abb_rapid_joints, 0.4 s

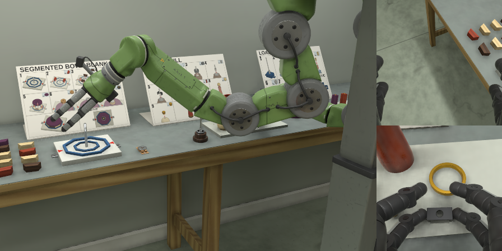R joints -6 -33 56 72 -3 -57 129, 582 -202 29, 75 -15 -64, -20 -98 0, 25, tips 18 -21 146, 18 20 146, -18 24 147, -18 -23 147. L joints 53 -24 82 69 27 -95 120, 406 636 255, 43 61 -67, 82 -58 0, 126, tips 18 74 147, 18 -74 147, -18 -74 147, -18 74 147. Torso joints 705. Base. Camera -634 949 603, 78 -52 -34, -55 -83 2
T_ROB_R: MoveAbsJ [-6.1,-33.0,56.1,72.5,-3.1,-56.5,128.7], vmax, fine, tool0;
T_ROB_R: g_MoveTo 25.3;
T_ROB_R: Set_thumb [18.4,-21.3,146.2];
T_ROB_R: Set_index [18.4,20.0,146.2];
T_ROB_R: Set_middle [-18.4,23.7,147.0];
T_ROB_R: Set_ring [-18.4,-23.4,146.9];
T_ROB_L: MoveAbsJ [52.5,-24.1,82.4,69.0,26.6,-94.7,120.3], vmax, fine, tool0;
T_ROB_L: g_MoveTo 126.1;
T_ROB_L: Set_thumb [18.4,73.9,146.6];
T_ROB_L: Set_index [18.4,-74.0,146.6];
T_ROB_L: Set_middle [-18.4,-74.0,146.6];
T_ROB_L: Set_ring [-18.4,74.0,146.6];
Set_torso [704.9];
Set_base [0.0,0.0,0.0];

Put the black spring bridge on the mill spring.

T_ROB_R: MoveAbsJ [-6.9,-36.2,61.3,76.5,6.8,-61.3,119.0], vmax, fine, tool0;
T_ROB_R: g_MoveTo 27.8;
T_ROB_R: Set_thumb [18.4,-22.2,146.4];
T_ROB_R: Set_index [18.4,21.6,146.6];
T_ROB_R: Set_middle [-18.4,21.0,146.5];
T_ROB_R: Set_ring [-18.4,-21.6,146.8];
T_ROB_L: Set_thumb [18.4,74.0,146.6];
T_ROB_L: Set_index [18.4,-74.1,146.5];
T_ROB_L: Set_middle [-18.4,-74.1,146.5];
T_ROB_L: Set_ring [-18.4,74.1,146.5];
